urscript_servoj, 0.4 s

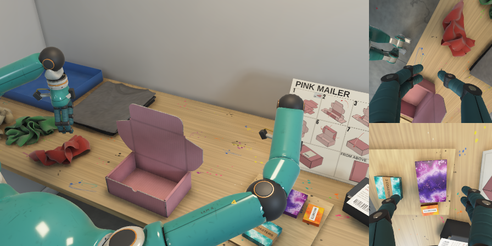R joints 122 78 -74 62 97 -104 18, 607 -426 124, -1 0 -100, 100 -9 -1, 123, tips 0 -71 146, 12 70 147, -12 70 147. L joints 133 83 -61 110 119 -111 -88, 432 236 217, 0 0 -100, 88 47 0, 29, tips 0 23 145, 12 -23 147, -12 -23 147. Torso joints 313. Base. Camera -320 -630 954, 71 41 -57, 47 -88 -4
servoj([2.1373, 1.3689, -1.2921, 1.0817, 1.7003, -1.8068, 0.3118]) # right
rq_move(6) # right
set_thumb([0.000, -0.071, 0.146]) # right
set_index([0.012, 0.070, 0.147]) # right
set_middle([-0.012, 0.070, 0.147]) # right
servoj([2.3201, 1.4565, -1.0730, 1.9212, 2.0762, -1.9423, -1.5316]) # left
rq_move(197) # left
set_thumb([0.000, 0.023, 0.145]) # left
set_index([0.012, -0.023, 0.147]) # left
set_middle([-0.012, -0.023, 0.147]) # left
set_torso([0.313])
set_base([0.000, 0.000, 0.0000])

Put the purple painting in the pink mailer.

servoj([2.0482, 1.3787, -1.3554, 1.1287, 1.7304, -1.6611, 0.3179]) # right
set_thumb([0.000, -0.070, 0.146]) # right
servoj([2.3198, 1.4573, -1.0729, 1.9221, 2.0763, -1.9419, -1.5316]) # left
set_thumb([0.000, 0.024, 0.145]) # left
set_index([0.012, -0.022, 0.147]) # left
set_base([0.000, 0.000, -0.0001])
